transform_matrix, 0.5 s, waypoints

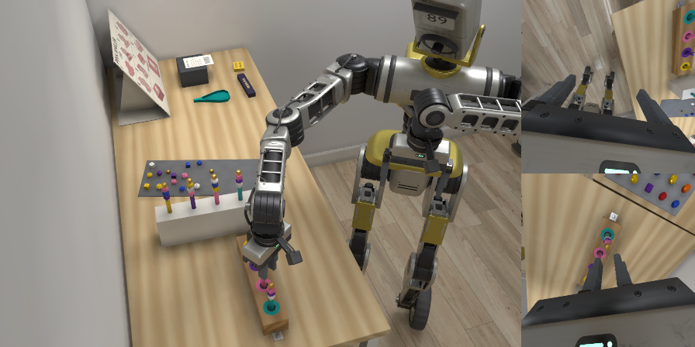R 608 -307 199, 0 -1 -100, 93 -38 0, 22. L 402 -33 340, 0 0 -100, 0 -100 0, 110. Base. Camera 1224 -125 1113, -69 -21 -69, -28 96 -2
right matrix: 0.377 0.926 -0.003 0.608 0.926 -0.377 -0.013 -0.307 -0.013 0.002 -1.000 0.199; gripper: 0.022
left matrix: 1.000 0.000 0.000 0.402 0.000 -1.000 0.000 -0.033 0.000 0.000 -1.000 0.340; gripper: 0.110
base: 0.000 0.000 0.000

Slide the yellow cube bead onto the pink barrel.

right matrix: 0.246 0.969 0.001 0.548 0.960 -0.244 -0.136 -0.411 -0.132 0.035 -0.991 0.264
